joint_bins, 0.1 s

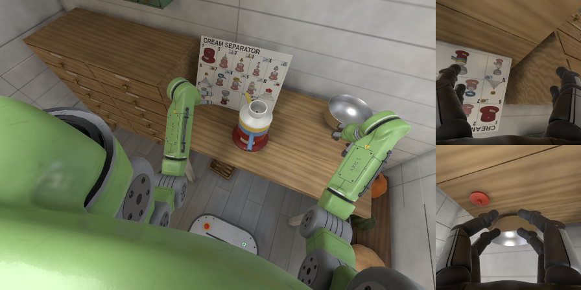R joints 10 9 27 88 141 115 56, 627 -296 134, 49 -11 -86, 23 97 1, 30, tips 18 -23 147, 18 23 147, -18 23 147, -18 -22 146. L joints 15 -8 34 97 26 -100 -52, 575 357 133, 59 26 -77, -40 92 0, 126, tips 19 83 141, 18 -83 141, -18 -83 141, -18 83 141. Torso joints 667. Base. Camera 93 26 735, 44 19 -88, 40 -92 0

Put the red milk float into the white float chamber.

134 135 122 120 133 119 133 61 128 128 128 128 128 128 128 128 128 128 128 128 128 128 128 128 128 128 128 255 128 128 128 128 128 128 128 128 128 128 128 128 128 128 128 128
